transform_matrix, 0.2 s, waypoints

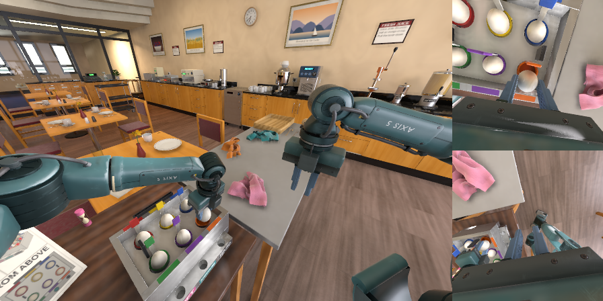R 322 -305 314, -1 0 -100, -84 -54 1, 22. L 462 -76 153, 18 11 -98, 52 -85 0, 39. Base. Camera 115 -30 584, 82 -29 -49, -33 -94 0
right matrix: 0.541 -0.841 -0.011 0.322 -0.841 -0.541 0.004 -0.305 -0.010 0.007 -1.000 0.314; gripper: 0.022
left matrix: 0.834 0.521 0.182 0.462 0.509 -0.854 0.109 -0.076 0.212 0.002 -0.977 0.153; gripper: 0.039
base: 0.000 0.000 0.000

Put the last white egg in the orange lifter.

right matrix: 0.541 -0.841 -0.011 0.322 -0.841 -0.541 0.005 -0.305 -0.010 0.007 -1.000 0.314
left matrix: 0.834 0.520 0.184 0.462 0.510 -0.854 0.104 -0.075 0.211 0.007 -0.977 0.153; gripper: 0.037
